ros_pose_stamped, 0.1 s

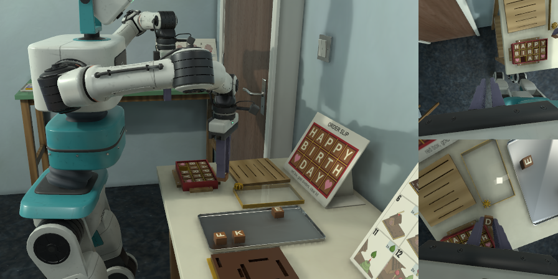R 435 -54 67, 0 0 -100, -39 -92 0, 26. L 260 260 218, 0 0 -100, 16 -99 0, 14. Base. Camera 335 -1200 562, 5 94 -33, 100 -5 2
right_pose: {position: {x: 0.4355, y: -0.0539, z: 0.0675}, orientation: {x: 0.979, y: -0.201, z: 0.001, w: 0.001}}
right_gripper: {position: 0.0263}
left_pose: {position: {x: 0.2597, y: 0.2596, z: 0.2179}, orientation: {x: -0.997, y: -0.080, z: -0.001, w: 0.001}}
left_gripper: {position: 0.0135}
base: {forward: 0.0000, left: 0.0000, turn_left: 0.000}

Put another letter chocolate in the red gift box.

right_pose: {position: {x: 0.3946, y: -0.0108, z: 0.0675}, orientation: {x: 0.994, y: -0.107, z: 0.001, w: 0.001}}
right_gripper: {position: 0.0234}
left_pose: {position: {x: 0.2599, y: 0.2599, z: 0.2180}, orientation: {x: -0.997, y: -0.080, z: -0.002, w: 0.000}}
base: {forward: 0.0001, left: 0.0000, turn_left: 0.000}
